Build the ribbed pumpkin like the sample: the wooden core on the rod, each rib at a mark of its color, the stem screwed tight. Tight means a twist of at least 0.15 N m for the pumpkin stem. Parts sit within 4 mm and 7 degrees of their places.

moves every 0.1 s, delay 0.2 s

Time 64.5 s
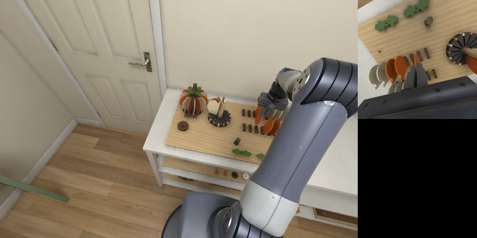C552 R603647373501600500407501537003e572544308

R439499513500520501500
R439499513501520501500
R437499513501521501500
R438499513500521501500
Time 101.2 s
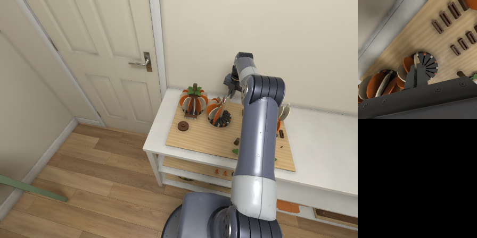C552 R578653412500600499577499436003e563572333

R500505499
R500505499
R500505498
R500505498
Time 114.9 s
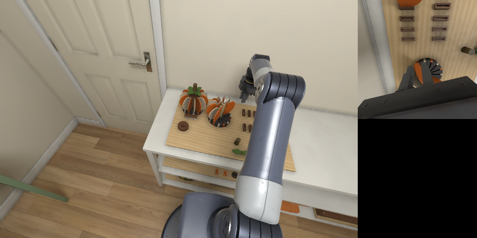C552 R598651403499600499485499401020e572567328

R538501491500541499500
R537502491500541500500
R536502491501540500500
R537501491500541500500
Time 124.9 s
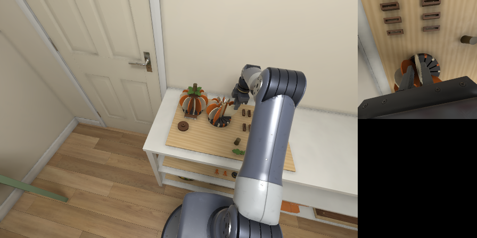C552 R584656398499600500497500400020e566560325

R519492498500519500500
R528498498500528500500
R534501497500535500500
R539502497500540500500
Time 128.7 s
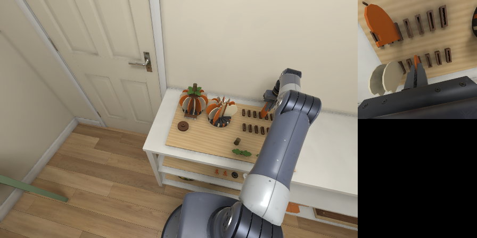C552 R631664397500600500402500522003e590582327

R499467499
R496465498500496500500
R491470495499490500500
R483480492500482500500
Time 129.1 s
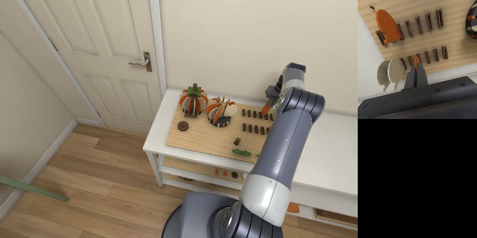C552 R631653397501600501402500521003e589576325

R476489490500475500500
R470493487500468500500
R466495486500463500500
R465495485500462500500
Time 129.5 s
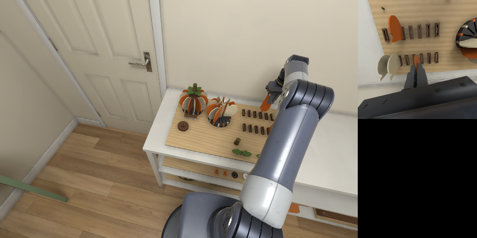C552 R623646394500600500400500491003e583564321

R464495485499461500500
R465495485499462499500
R466496486500464500500
R465498492500470500500
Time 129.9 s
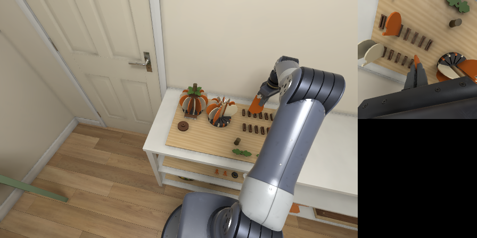C552 R608644388500600500421500438003e575553316

R465501499500478500500
R463505507500487500500
R465507512500494500500
R472511512
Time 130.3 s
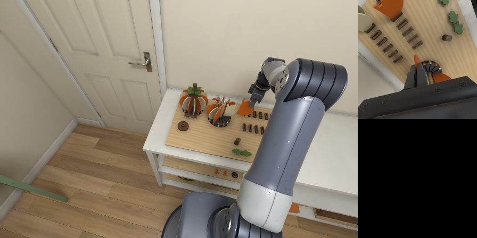C552 R593644386500600500452500412003e568549314

R480512509
R489511505
R495508502
hold
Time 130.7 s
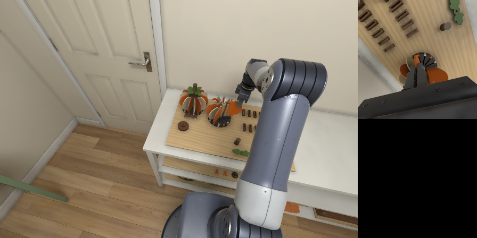C552 R582649391500600500455500411003e564552318

hold
hold
R500499499
R500500499
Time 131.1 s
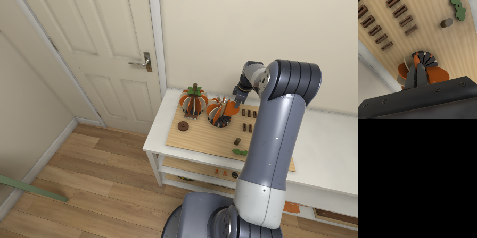C552 R581651391500600500455500411003e564552319

R501501498501500501500
R502502497501500502500
R502503498
R500504499
R500505499
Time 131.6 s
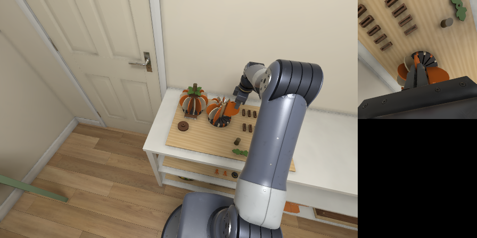C552 R582652391498600501455500411003e564552319

R500505499
R500505499
R500504499
R500504499
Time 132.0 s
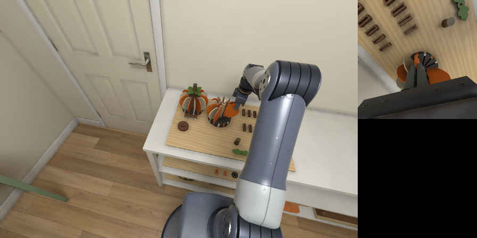C552 R582654391498600501455500411003e565553320

R500505499
R500505499
R500505498
R500505498
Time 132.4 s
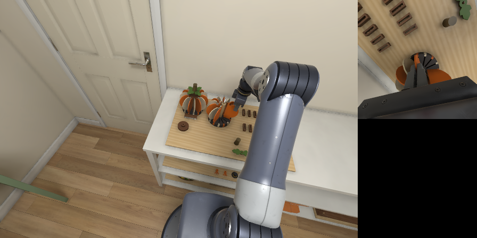C552 R582657391499600501455500411003e565554320

R500505499
R500505499
R500504499
R500503499
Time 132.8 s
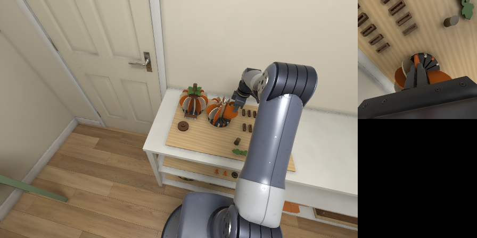C552 R582659391499600501455500411003e565555321

R500502499
R500502498
R500502498
R500502498
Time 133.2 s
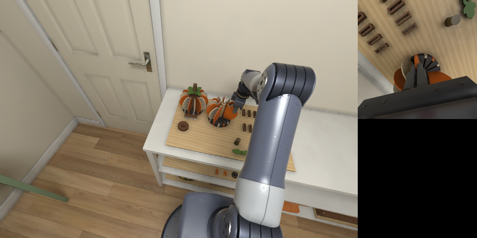C552 R582661391499600501455500411003e565556322

R500502499
hold
hold
hold
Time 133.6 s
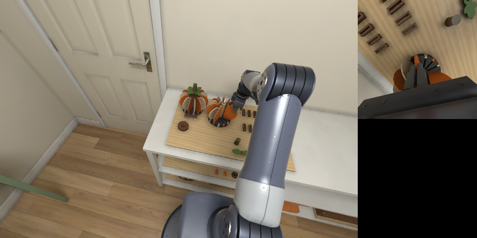C552 R582661391499600501455500411003e565556322

R500502498500500500512
hold
hold
R501497500
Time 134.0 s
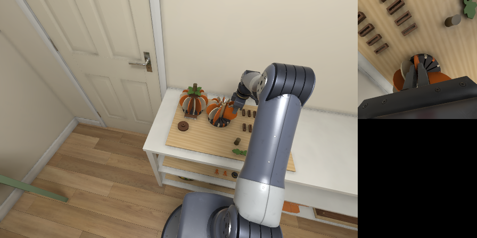C552 R582662391499600501455500411015e565556322

R501492499
R502486498
R503478498500501500500
R506473498500502500505
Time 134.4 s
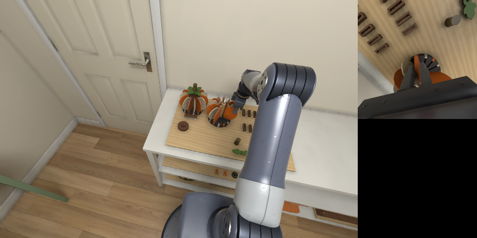C552 R582659390499600501455500411015e565555321

R514480498500507501500
R524490499500513501500
R536498500501520501500
R545501500501526501500
